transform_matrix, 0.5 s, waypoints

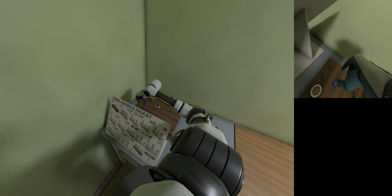R 463 -459 122, 0 0 -100, 98 19 0, 18, tips 15 24 124, 15 69 125, 6 44 74, -10 40 66, -22 39 60. Base. Head -48 42. Camera 47 -68 689, 50 -55 -67, -74 -67 0
matrix: -0.191 0.982 0.000 0.463 0.982 0.191 -0.004 -0.459 -0.004 0.000 -1.000 0.122; gripper: 0.018; thumb: 0.015 0.024 0.124; index: 0.015 0.069 0.125; middle: 0.006 0.044 0.074; ring: -0.010 0.040 0.066; little: -0.022 0.039 0.060
base: 0.000 0.000 0.000
head: -0.837 0.733

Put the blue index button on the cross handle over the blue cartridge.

matrix: -0.072 0.997 0.002 0.467 0.997 0.072 -0.001 -0.497 -0.001 0.001 -1.000 0.061; index: 0.015 0.070 0.125; ring: -0.010 0.040 0.065; little: -0.021 0.039 0.060
head: -0.835 0.733
